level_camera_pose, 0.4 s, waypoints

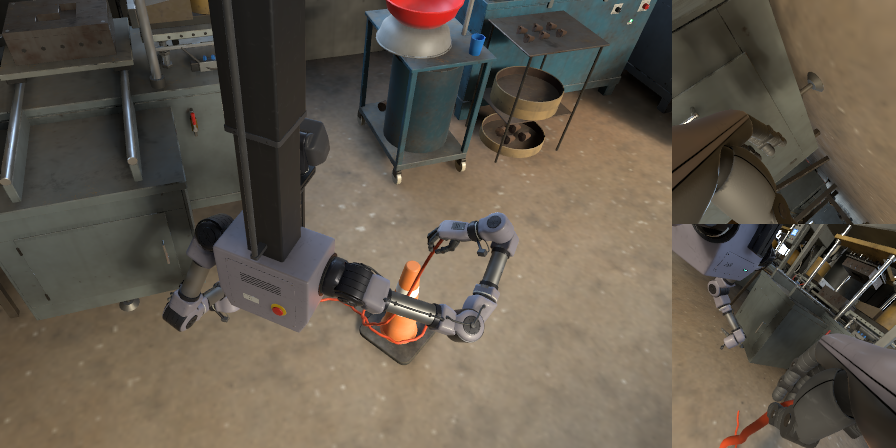R 379 1270 1105, -28 95 10, -89 -30 34, 4, tips 20 42 121, 22 62 126, 5 61 125, -11 37 59, -27 36 55. L -553 1746 1151, -84 15 -52, 50 -19 -85, 96, tips 15 12 123, 26 -105 124, 5 -106 125, -16 -106 122, -40 -102 103. Base. Camera 2003, 3 72 69, 100 -4 0
R595817526472595510411470534004t500500500i500500500m500500500r500500500l500500500 L362936538416515448550481415096t500500500i500500500m500500500r500500500l500500500 B500500500

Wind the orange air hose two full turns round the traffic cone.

R622830529510598517408502538000t500507498i499498499m500489494r500500501
